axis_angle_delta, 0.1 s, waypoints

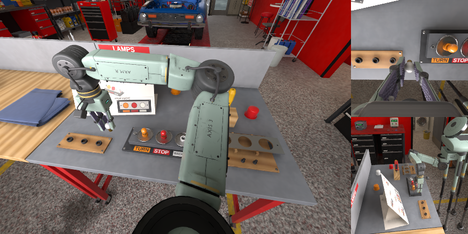R 549 319 119, 1 1 -100, -1 -100 -1, 22. Base. Head 8 45. Camera 237 11 511, 70 9 -71, 13 -99 0

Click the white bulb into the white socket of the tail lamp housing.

position: 1.1 -7.9 1.0; rotation: -0.43 0.53 0.73 1.0; gripper: 0.0
base: 0.0 0.0 0.0
head: 0.7 -0.2
